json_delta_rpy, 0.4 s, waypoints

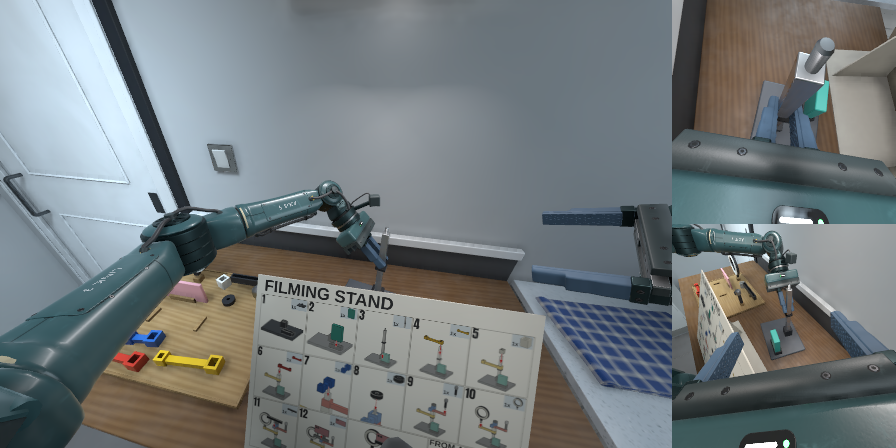R 417 -206 351, 47 80 -37, 88 -42 21, 110. L 559 6 159, -13 -70 -71, -98 19 -1, 15. Base. Camera 117 20 532, 83 19 -53, 22 -97 0

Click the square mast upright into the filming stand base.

{"right": {"position": {"x": 0.0, "y": -0.1, "z": 0.0}}, "left": {"position": {"x": -0.1, "y": 0.0, "z": -20.9}, "rotation": {"roll": -0.1, "pitch": 0.0, "yaw": 0.0}, "grip": 0.00}, "base": {"forward": -0.2, "left": 0.2, "turn_left": 0.0}}
